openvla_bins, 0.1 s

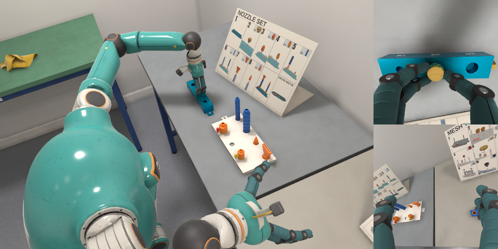R 190 150 594, 75 -11 65, 40 86 -31, 126, tips 0 -75 146, 12 74 147, -12 74 147. L 53 -153 1291, 15 68 72, -28 -67 69, 18, tips 0 20 145, 12 -17 146, -12 -14 146. Base. Camera 885, -14 -68 -72

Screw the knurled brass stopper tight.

128 128 128 128 128 128 255 128 128 128 128 128 128 128 128 128 128 129 128 134 155 156 6 128 126 127 128 130 128 128 130 127 128 128 128
